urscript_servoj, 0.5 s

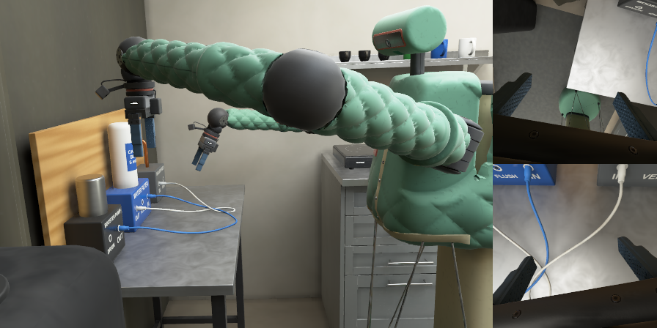R joints 67 74 -62 113 76 -71 23, 766 -460 167, 45 13 -88, 26 -96 0, 110. L joints 113 47 -96 98 -74 98 -128, 784 243 362, 0 0 -100, 0 -100 0, 110. Torso joints 650. Base. Camera 521 1230 523, 2 -98 -21, -100 -2 -4
servoj([1.1638, 1.2906, -1.0819, 1.9683, 1.3178, -1.2385, 0.3979]) # right
rq_move(0) # right
servoj([1.9656, 0.8143, -1.6839, 1.7128, -1.2836, 1.7018, -2.2392]) # left
rq_move(0) # left
set_torso([0.650])
set_base([0.000, 0.000, 0.0000])

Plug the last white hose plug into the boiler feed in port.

servoj([1.1461, 1.3329, -1.0681, 2.0375, 1.3363, -1.1982, 0.3767]) # right
servoj([1.9647, 0.8129, -1.6845, 1.7105, -1.2841, 1.7018, -2.2404]) # left
set_base([0.000, 0.000, -0.0005])
